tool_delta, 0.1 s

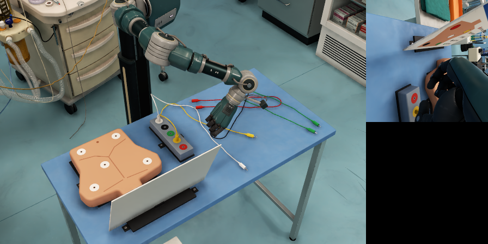R 104 1186 1203, -45 85 28, -36 11 -93, 11, tips 18 28 107, 17 65 107, 7 44 74, -10 40 66, -21 39 59. Base. Camera 1340, -1 69 72, 100 1 0

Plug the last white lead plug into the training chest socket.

R530501493504525513501t500499499i500500500m500500500r500500499l500500500 B500500500
